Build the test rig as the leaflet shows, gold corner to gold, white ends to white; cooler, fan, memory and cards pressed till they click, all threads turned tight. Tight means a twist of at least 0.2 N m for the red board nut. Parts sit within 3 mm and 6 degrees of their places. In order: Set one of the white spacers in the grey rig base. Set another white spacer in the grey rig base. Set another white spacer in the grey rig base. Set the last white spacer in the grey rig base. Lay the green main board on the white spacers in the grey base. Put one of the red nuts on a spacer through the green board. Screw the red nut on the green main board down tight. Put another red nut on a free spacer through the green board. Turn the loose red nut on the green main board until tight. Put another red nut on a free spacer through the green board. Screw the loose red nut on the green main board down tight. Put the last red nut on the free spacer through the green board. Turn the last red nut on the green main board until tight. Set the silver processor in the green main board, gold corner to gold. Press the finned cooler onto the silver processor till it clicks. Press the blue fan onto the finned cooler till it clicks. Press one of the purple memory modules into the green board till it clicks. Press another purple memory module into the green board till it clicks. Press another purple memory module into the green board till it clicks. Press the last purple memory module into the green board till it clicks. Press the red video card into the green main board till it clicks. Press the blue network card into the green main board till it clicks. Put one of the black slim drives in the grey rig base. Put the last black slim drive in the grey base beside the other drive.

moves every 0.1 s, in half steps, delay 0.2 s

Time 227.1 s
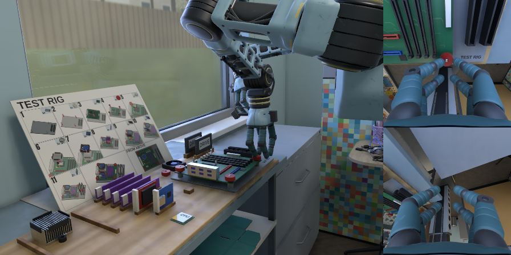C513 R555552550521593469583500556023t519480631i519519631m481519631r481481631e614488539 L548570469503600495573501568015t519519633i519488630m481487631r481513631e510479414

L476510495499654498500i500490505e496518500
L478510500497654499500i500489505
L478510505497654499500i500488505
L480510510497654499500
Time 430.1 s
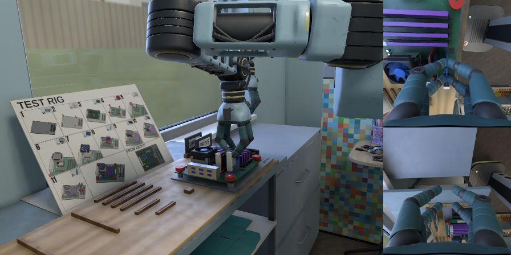C513 R548551544492599489582500443017t519483631i519516632m481517631r481483631e628489540 L526562449500600497585498447000t519505630i519495630m481493631r481505630e496488383

hold
hold
L501500497
hold
hold
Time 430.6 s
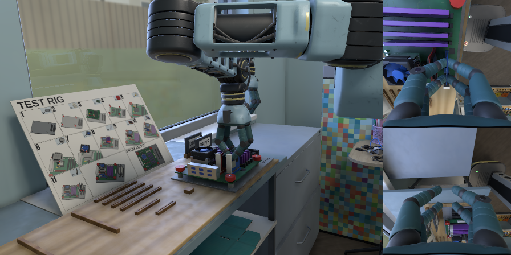C513 R548551544492599489582500443017t519483631i519516632m481517631r481483631e628489540 L526563449500600497585498447000t519505630i519495630m481493631r481505630e496489383

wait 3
L500504496
L500508496
L501514497
L501516497
L499518498
Lt500466470i500546446m500547445r500455447
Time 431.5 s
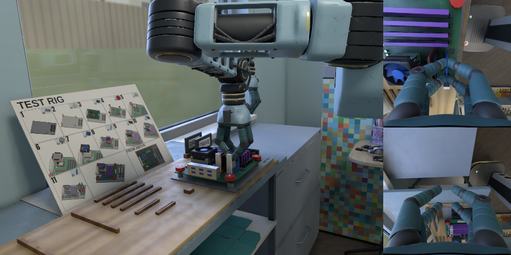C513 R548551543492599489582500443017t519483631i519516632m481517631r481483631e628489540 L526564449500600497585499447000t519505629i519495630m481493631r481505630e496489383

hold
hold
L500522496
L500526496
L500528496
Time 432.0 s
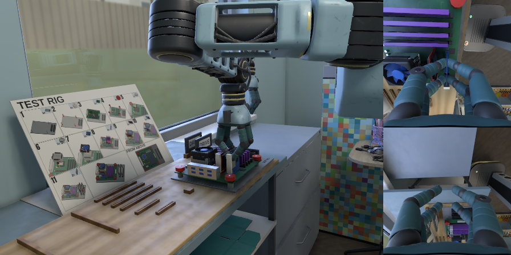C513 R548551543492599489582500443017t519483631i519516632m481517631r481483631e628489540 L526564449500600497585499447000t519505629i519495630m481493631r481505630e496489384

hold
hold
hold
L498512496
L498502496t500472479i500540462m500542462r500460463
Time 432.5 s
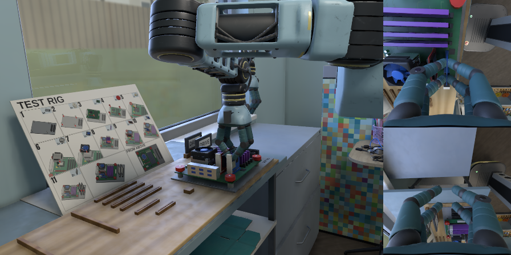C513 R549551543492599489582500443017t519483631i519516632m481517631r481483631e628489540 L526564449499600497585499447000t519505629i519495630m481493631r481506630e496489384

L498498496t500489495i500517491m500517491r500483491
Lt500501500i500499500m500499500r500501500
Lt500503500i500497500m500496500r500503500
Li500497500m500496500r500504500
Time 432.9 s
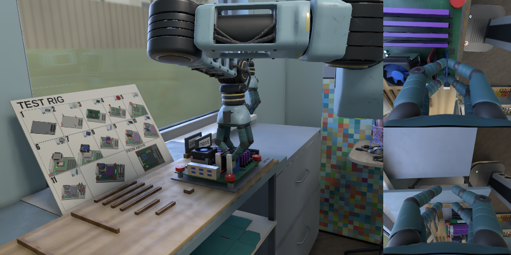C513 R548551544492599489582500443017t519483631i519516632m481517631r481483631e628489540 L526564449500600497585498447000t519507630i519493631m481493631r481507631e496489383

hold
L501500497t500501500
hold
hold
Li500498500m500499500r500501500
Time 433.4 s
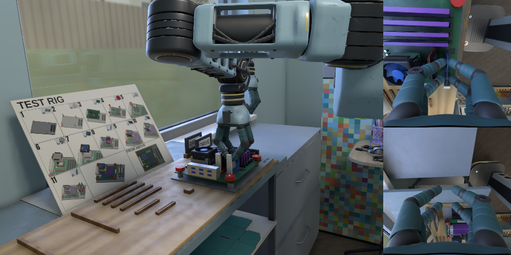C513 R548551544492599489582500443017t519483631i519516632m481517631r481483631e628489540 L526564449500600497585498447003t519509630i519490631m481489631r481510630e496489383

Lt500501500i500497500r500502500
Lt500502501m500498500
Lt500502501
Lt500502501
Lr500501501
R495500493t500502499i500494498m500495498r500505498 L501492497
R484500487502500499500t500509497i500484493m500484494r500516494 L501480497
R461504475504500498500t500504499i500492497m500492497r500508497 L494462490
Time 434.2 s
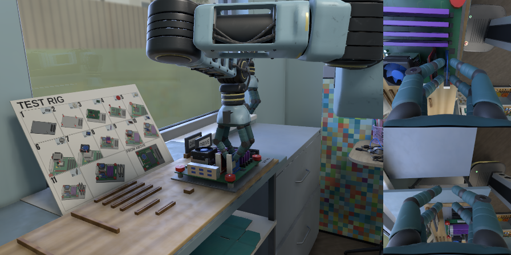C513 R548551544492599489582500443017t519483631i519516632m481517631r481483631e628489540 L526564449500600497585498447007t519512631i519488631m481487631r481512631e496489383

R436506460506500498500t500510496i500484492m500484493r500517493 L482442477i500499500
R414508445506500498500t500496502i500509503m500508503r500492503 L465438456
R401510435507500495500 L446452432
R395510431507500495500 L432472415
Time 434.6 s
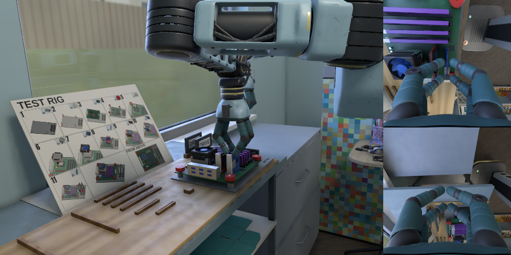C513 R541552540494599491582500443000t519490628i519504626m481506627r481494627e619489540 L525557447500600497585499447008t519512631i519488631m481487631r481513631e496486378

R392510428507498497500 L428486411
R390510429507498497500 L437494420
R393512430507498497500 L452496437
R394512433507500497500 L470498458e511498459
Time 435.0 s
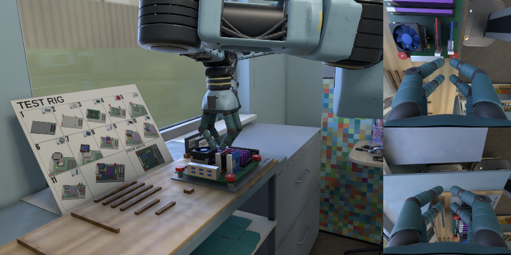C513 R521554528497600495582499443013t518485631i519515631m481515631r481485631e599490534 L512552433500600498585499447008t519512631i519487631m481487631r481513631e497486360

R398512436508500499500 L484500478
R412510444508500499500
R434506456
R458502472
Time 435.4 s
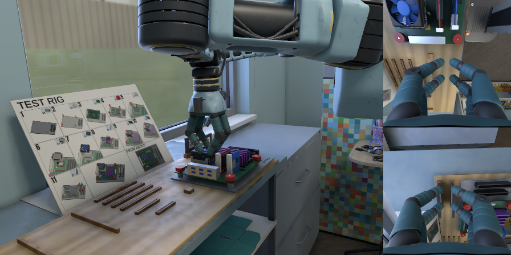C513 R506556518500600498582499443014t518485631i519515631m481515631r481485631e581492520 L508552428500600498585498447008t519512631i519487631m481487631r481513631e498485354

R481502486
hold
hold
hold
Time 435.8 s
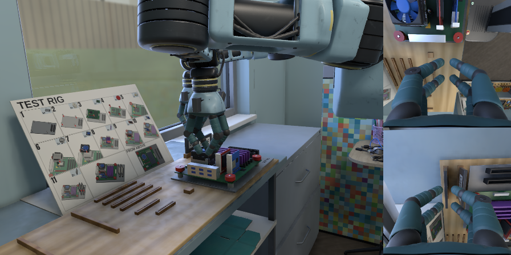C513 R498557514500600500583500444014t518485631i519515631m481515631r481485631e575493514 L508552428500600497585498447008t519512631i519487631m481487631r481513631e498485354

R502498499
hold
hold
hold
hold
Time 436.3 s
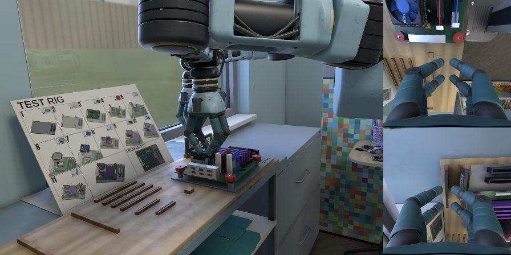C513 R498557514500600500583500444014t518485631i519515631m481515631r481485631e575493514 L508552428500600497585498447008t519512631i519487631m481487631r481513631e498485354

R505498502 L503498501
R506500504 L505498502
hold
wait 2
R504498498
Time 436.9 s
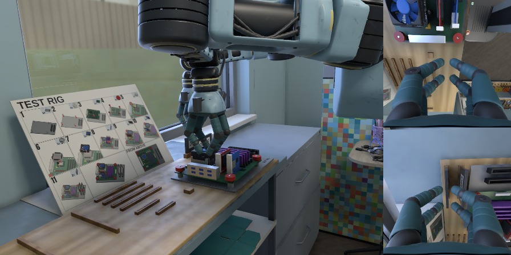C513 R498557514500600500583500444014t518485631i519515631m481515631r481485631e575493514 L508552428500600497585498447008t519512631i519487631m481487631r481513631e498485355

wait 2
R504506498500498500500
R502516499
R501530497
R501536497500498500500
R504534498
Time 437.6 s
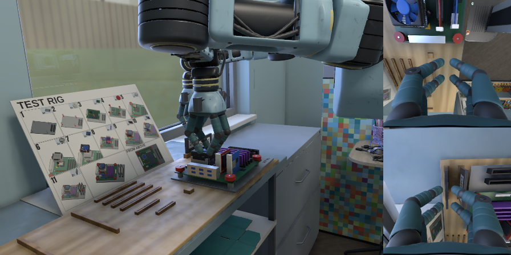C513 R499559514500600500583500444014t518485631i519515631m481515631r481485631e575494514 L509552428500600497585498447008t519512631i519487631m481487631r481513631e498485355

R504528498
R504516498
hold
hold
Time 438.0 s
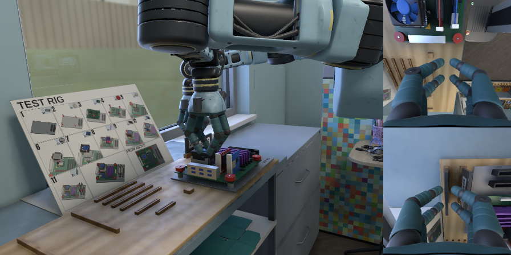C513 R498564514500600500583500445014t518485631i519515631m481515631r481485631e574496513 L509552428500600497585498447008t519512631i519487631m481487631r481513631e498485355

Rt500504500i500496500m500496500r500504500
hold
Rt500504500m500496500r500504500
Rt500504500i500496500m500496500r500504500
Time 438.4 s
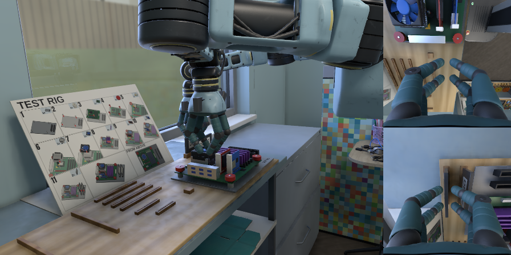C513 R498565514500600500583500445011t518486631i519514631m481514631r481486631e574497513 L509552428500600497585498447008t519512631i519487631m481487631r481513631e498485355

Rt500504500i500496500m500496500r500504500
Rt500502500m500496500r500504500
Rt500504498i500494497m500494497r500506497
Rt500513493i500480489m500479489r500520489
Rt500522487i500468478m500468478r500532478
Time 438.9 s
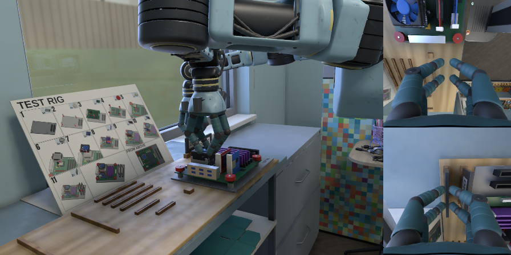C513 R498565514500600500583500445000t518492630i519509630m481509630r481492630e574497513 L508552428500600497585498447008t519512631i519487631m481487631r481513631e498485355

Rt500523485i500466475m500465475r500534475
Rt500522486i500466476r500533476
Rt500522487
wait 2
R503484501
R503464501
R503430501
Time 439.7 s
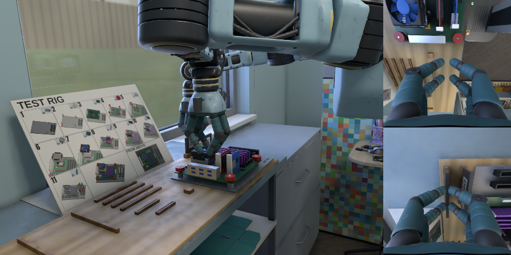C513 R498565514500600500583500445000t518492629i519509630m481509630r481492630e574496513 L509552428500600497585498447008t519512631i519487631m481487631r481513631e498485355

R508404499500504500500
R525396492500522500500
R547404483499546498500e537444537
R568434476499570498500e550452548
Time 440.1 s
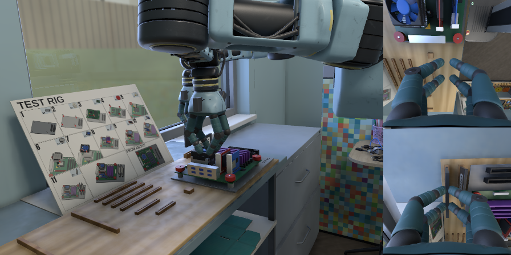C513 R500549513500600500580500440000t518492629i519509630m481508630r481492630e576490516 L508552428500600497585498447008t519512631i519487631m481487631r481513631e498485355

R585464471498588496500e561462553
R593486468497598497500
R596496466497602497500
R598498466497604499500
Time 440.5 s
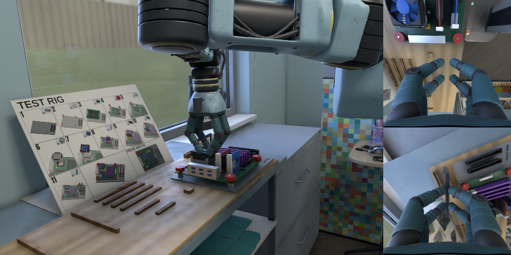C513 R511543509500600500549500413000t518492629i519509630m481508630r481492630e586483524 L509552428500600497585498447008t519512631i519487631m481487631r481513631e498485355

R598500466497604497500
R598502466495604498500
R596508465496602500500
R586530468497592499500
